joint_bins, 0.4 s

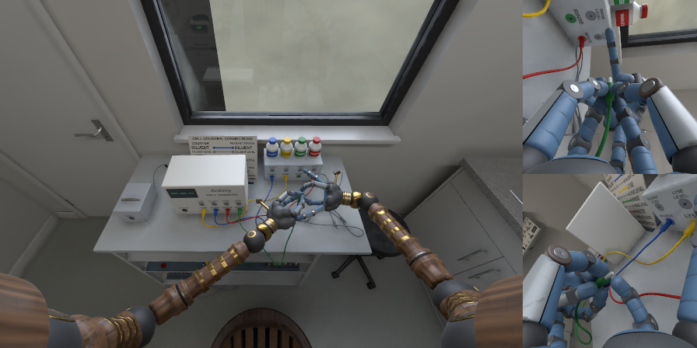R joints 75 39 -97 76 133 -64 78, 652 -175 970, 24 97 -8, -7 -7 -100, 13, tips 0 -16 163, 135 0 166, 0 16 163, -137 0 165. L joints 74 18 -124 99 -52 -9 -74, 618 -166 971, 73 -68 -9, 48 41 77, 10, tips 0 17 178, 17 0 180, 1 -13 179, -13 0 180. Torso joints 505. Base. Head 0 50. Camera 112 -2 1745, 64 0 -77, 0 -100 0

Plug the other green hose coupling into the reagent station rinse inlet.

123 129 133 122 130 125 127 17 128 128 128 132 128 125 128 128 128 125 128 126 128 128 128 128 128 128 128 0 128 128 128 128 128 128 128 128 128 128 128 128 128 128 128 128 128 128
